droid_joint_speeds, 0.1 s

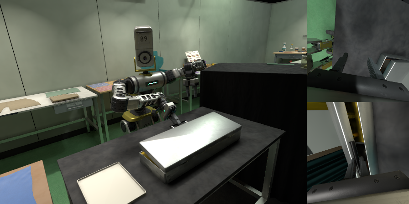R joints 88 33 -102 133 25 -95 14, 451 -91 114, 83 -2 -56, -56 2 -83, 12. L joints 127 70 -103 142 108 -91 -20, 286 226 182, 14 -1 -99, 99 -3 14, 59. Torso joints 357. Base. Camera 1114 -765 557, -76 58 -31, 62 78 -6

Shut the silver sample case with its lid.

[-0.05, 0.00, -0.04, 0.00, -0.07, 0.00, 0.03, 0.92, 0.00, -0.01, 0.00, 0.00, 0.00, 0.00, 0.00, 0.47, 0.000, 0.000, 0.000, 0.00]
